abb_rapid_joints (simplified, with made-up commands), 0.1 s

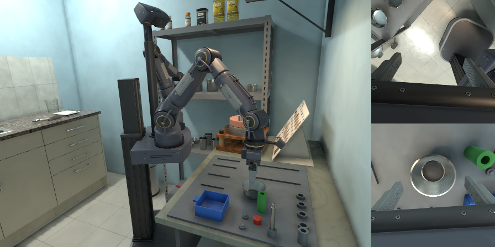R joints 9 36 -42 91 12 47 -29, 407 -500 89, 0 0 -100, -34 -94 0, 110. L joints 48 -29 -18 132 -19 58 -40, 97 413 211, 0 0 -100, 30 -95 0, 110. Torso joints 548. Base. Camera 180 -1244 503, -2 97 -25, 100 1 -5
T_ROB_R: MoveAbsJ [9.0,36.3,-42.4,90.5,12.0,47.4,-29.4], v10, fine, tool0;
T_ROB_R: g_MoveTo 109.6;
T_ROB_L: MoveAbsJ [48.3,-28.5,-17.6,132.1,-19.4,57.9,-39.8], v10, fine, tool0;
T_ROB_L: g_MoveTo 110.0;
Set_torso [547.7];
Set_base [0.0,0.0,0.0];

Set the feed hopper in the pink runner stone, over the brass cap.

T_ROB_R: MoveAbsJ [10.1,37.5,-41.6,90.5,12.7,46.1,-29.9], v50, fine, tool0;
Set_base [0.2,0.0,0.0];
